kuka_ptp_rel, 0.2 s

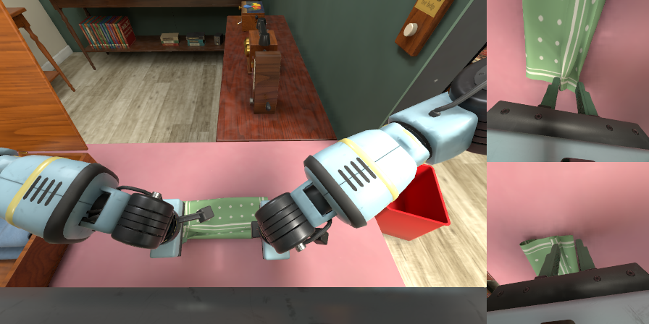R joints 122 16 -123 128 -120 67 29, 350 -60 32, 24 1 -97, -97 -4 -24, 30. L joints 112 39 -117 136 52 -75 18, 355 154 31, 25 0 -97, -97 -4 -25, 30. Torso joints 415. Base. Head 0 52. Camera 184 0 535, 62 0 -79, 0 -100 0

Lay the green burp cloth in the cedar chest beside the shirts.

R: PTP_REL {A1 -0.10, A2 0.49, A3 1.74, A4 -1.19, A5 6.88, A6 -1.88, A7 -4.25}
L: PTP_REL {A1 0.42, A2 -0.75, A3 1.45, A4 -1.41, A5 7.39, A6 0.90, A7 -2.65}
